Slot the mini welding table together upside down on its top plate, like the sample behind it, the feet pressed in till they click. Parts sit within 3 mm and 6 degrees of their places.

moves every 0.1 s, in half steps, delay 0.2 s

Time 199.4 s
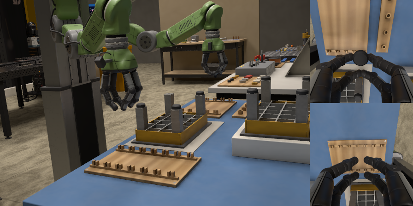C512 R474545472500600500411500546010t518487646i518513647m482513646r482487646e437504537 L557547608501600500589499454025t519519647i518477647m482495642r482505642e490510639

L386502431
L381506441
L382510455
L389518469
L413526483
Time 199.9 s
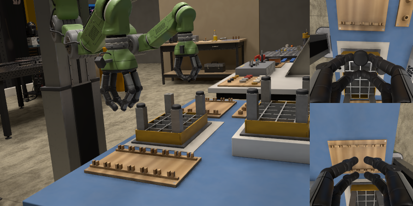C512 R474545472500600500411500546010t518487646i518513647m482513646r482487646e437504537 L526548589501600500589499454025t519519647i518477647m482495642r482505642e476513642

L448534493
L477530498t499478490i501532486m500515492r500485492
L493514500t499480492i501529488m500512494r500488494
Lt500487495i501520493m500504498r500496498
Lt500489496i501518494m500501500r500499500
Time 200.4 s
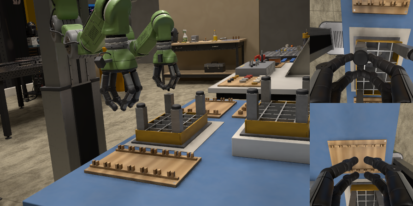C512 R474545472500600500411500546010t518487646i518513647m482513646r482487646e437504537 L508554585501600500589499454025t519519647i518477647m482495642r482505642e470519646

Li501518494
L499500503t500487496i501518494m500503499r500497499
L499506503i501519494
L501508502i501519494
L501510502i501518494
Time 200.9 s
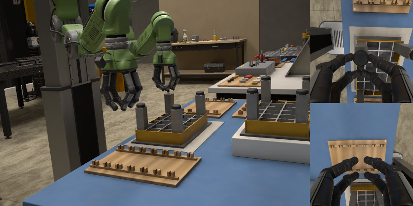C512 R474545472500600500411500546010t518487646i518513647m482513646r482487646e437504537 L507555584500600500589500454026t518520647i518477647m482494643r482507643e470519647

L499510503i501518494
L498510504
L499510503t500488496i501517495m500502499r500498499
L499512503i501517495
L499512503i501517495
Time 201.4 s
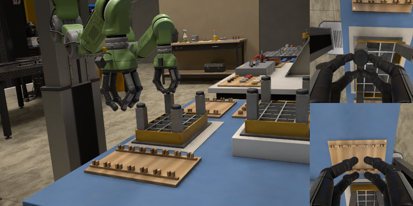C512 R474545472500600500411500546010t518487646i518513647m482513646r482487646e437504537 L508558585500600500589500454026t518520647i518477647m482494643r482507643e470521647

L499510503i501517494
L498510501
L498514501t500487495i501520493m500504498r500496498
L499518503t500485494i501523492m500508496r500493496
L498520504t500482493i501528490m500512494r500488494
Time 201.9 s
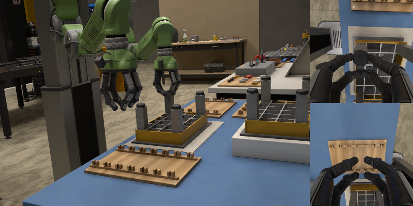C512 R474545472500600500411500546010t518487646i518513647m482513646r482487646e437504537 L508560584500600500589500454026t518519647i518477647m482493643r482507643e470523647

L498522504t500477490i500534486m500517491r500483491
Lt500473487i500539482m500522487r500478487
Lt500472486i500539480m500523485r500477485
Lt500473487i500538481m500522486r500478487
Lt500474487i500538482m500521487r500479487
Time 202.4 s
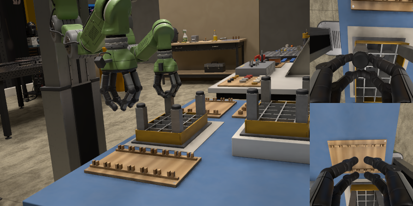C512 R474545472500600500411500546010t518487646i518513647m482513646r482487646e437504537 L508562584500600500589500454023t519518646i518478646m482495642r482505642e470524647

L498500504t500486494i500520493m500511494r500489494
L498488504t499500500i500501500m500500501r500499500
L498482501t500501500i500499500m500499500r500501500
L498484501t500501500i500499500m500499500r500501500
L499478503t500501499i500499499m500499499r500502499
L501460504t500502500i500499500m500498500r500502500
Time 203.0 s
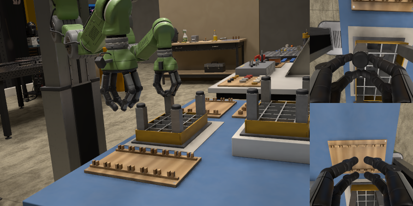C512 R474545472500600500411500546010t518487646i518513647m482513646r482487646e437504537 L508560584500600500589500454027t518520647i518477647m482493643r482507643e470523647

L520448506t500508499i500492499m500485502r500514502
L553446508t500510500i500490500m500480503r500519503
L579454515t500508500i500493500m500481503r500518503
L596470523i500498501m500488502r500512503
L600482540i500502501r500507502
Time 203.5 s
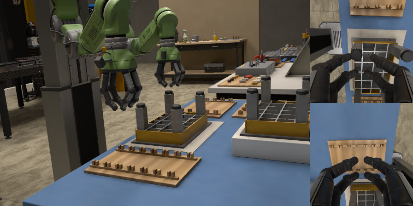C512 R474545472500600500411500546010t518487646i518513647m482513646r482487646e437504537 L513550585500600500589500454041t518527646i518470646m482482644r482517644e472515644

L589488559m500497501
L577492579i500502500
L574496595
L567498607m500499500
L559500612
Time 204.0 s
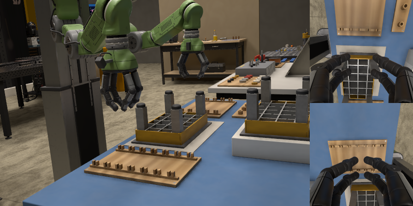C512 R474545472500600500411500546010t518487646i518513647m482513646r482487646e437504537 L538545598499600499589501454045t518530646i518469647m482470647r482530647e480509641

L554500613
L554502615
L554500615
L553500614
L551500612
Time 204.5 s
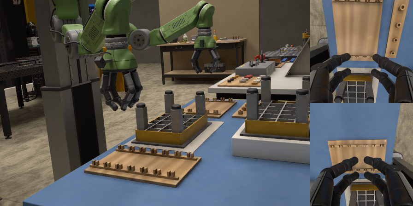C512 R474545472500600500411500546010t518487646i518513647m482513646r482487646e437504537 L555545627499600499589500454045t518530646i518469647m482470647r482530647e484507645

L548500603
L540500584
L530500561
L517498537
L505498516
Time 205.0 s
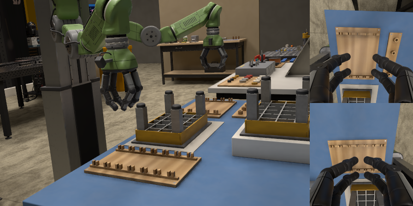C512 R474545472500600500411500546010t518487646i518513647m482513646r482487646e437504537 L569545655499600499589500454045t518530646i518469647m482469647r482530647e495504651

hold
hold
hold
Le489470498
hold
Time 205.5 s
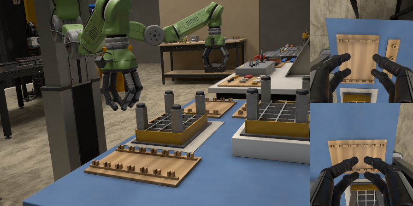C512 R474545472500600500411500546010t518487646i518513647m482513646r482487646e437504537 L571545660500600500589500454045t518530646i518469647m482469647r482530647e497504652

hold
hold
hold
hold
hold
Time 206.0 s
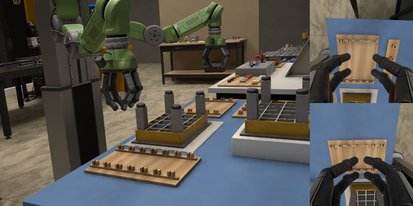C512 R474545472500600500411500546010t518487646i518513647m482513646r482487646e437504537 L571545660500600500589500454045t518530646i518469647m482469647r482530647e497504652

hold
hold
hold
hold
hold
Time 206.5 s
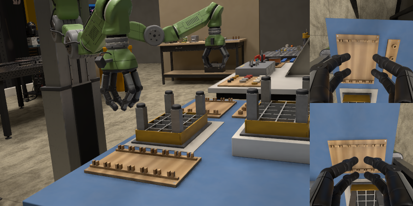C512 R474545472500600500411500546010t518487646i518513647m482513646r482487646e437504537 L571545660500600500589500454045t518530646i518469647m482469647r482530647e497504652

done
